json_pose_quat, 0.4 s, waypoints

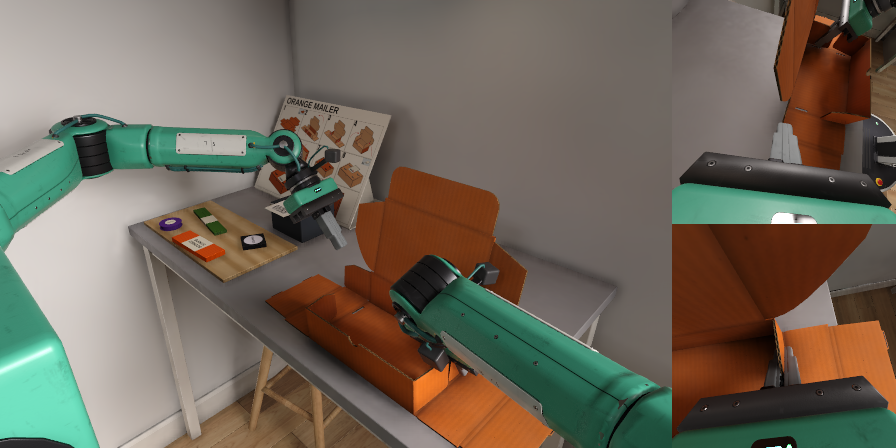R 619 -134 22, 49 0 -87, -1 -100 0, 2. L 662 172 102, 7 -64 -77, -99 -11 0, 0. Base. Camera 122 -395 525, 62 65 -44, 72 -69 -2
{"right": {"position": [0.619, -0.134, 0.022], "rotation": [0.001, -0.968, 0.006, -0.252], "gripper": 0.002}, "left": {"position": [0.662, 0.172, 0.102], "rotation": [0.228, 0.701, -0.625, 0.255], "gripper": 0.000}, "base": [0.000, 0.000, 0.000]}

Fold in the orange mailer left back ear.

{"right": {"position": [0.619, -0.135, 0.009], "rotation": [0.002, -0.968, 0.007, -0.251], "gripper": 0.000}, "left": {"position": [0.680, 0.149, 0.058], "rotation": [0.220, 0.712, -0.614, 0.260]}}
